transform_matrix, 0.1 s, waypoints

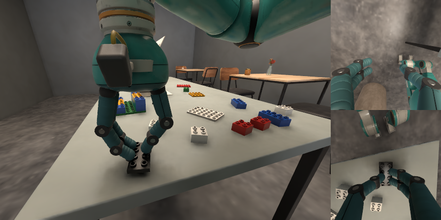R 336 -70 32, -1 0 -100, 28 96 0, 7, tips 0 -10 146, 12 14 147, -12 14 146. L 331 391 195, 0 0 -100, 0 -100 0, 60, tips 0 39 145, 12 -38 147, -12 -38 147. Base. Camera 171 -39 151, 85 -39 -35, -42 -91 0
right matrix: -0.959 0.284 -0.007 0.336 0.284 0.959 -0.002 -0.070 0.006 -0.004 -1.000 0.032; gripper: 0.007; thumb: 0.000 -0.010 0.146; index: 0.012 0.014 0.147; middle: -0.012 0.014 0.146
left matrix: 1.000 0.001 0.000 0.331 0.001 -1.000 -0.001 0.391 0.000 0.001 -1.000 0.195; gripper: 0.060; thumb: 0.000 0.039 0.145; index: 0.012 -0.038 0.147; middle: -0.012 -0.038 0.147
base: 0.000 0.000 0.000

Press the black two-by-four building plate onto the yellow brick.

right matrix: -0.957 0.288 0.001 0.353 0.288 0.957 0.001 -0.069 -0.001 0.001 -1.000 0.066; gripper: 0.000; thumb: 0.000 0.006 0.138; index: 0.012 0.001 0.142; middle: -0.012 0.004 0.143
left matrix: 1.000 0.001 0.000 0.330 0.001 -1.000 -0.001 0.391 0.000 0.001 -1.000 0.196; index: 0.012 -0.039 0.147; middle: -0.012 -0.039 0.147
